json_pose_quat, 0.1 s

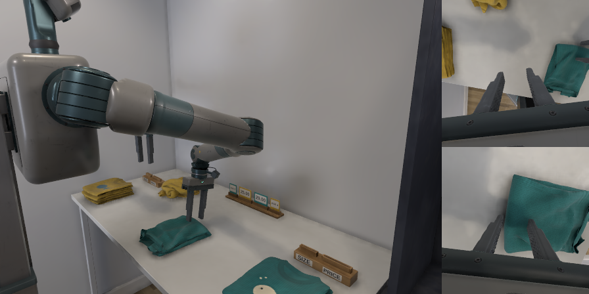R 504 11 50, -18 -1 -98, -98 0 18, 51. L 431 260 258, 0 0 -100, 34 -94 0, 47. Base. Camera -114 -859 582, 64 73 -22, 75 -66 -2
{"right": {"position": [0.504, 0.011, 0.050], "rotation": [0.067, 0.706, -0.702, -0.060], "gripper": 0.051}, "left": {"position": [0.431, 0.260, 0.258], "rotation": [0.001, -0.985, -0.174, 0.000], "gripper": 0.047}, "base": [0.000, 0.000, 0.000]}

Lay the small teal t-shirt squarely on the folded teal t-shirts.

{"right": {"position": [0.504, 0.011, 0.027], "rotation": [0.064, 0.706, -0.703, -0.059]}, "left": {"position": [0.431, 0.260, 0.257]}}
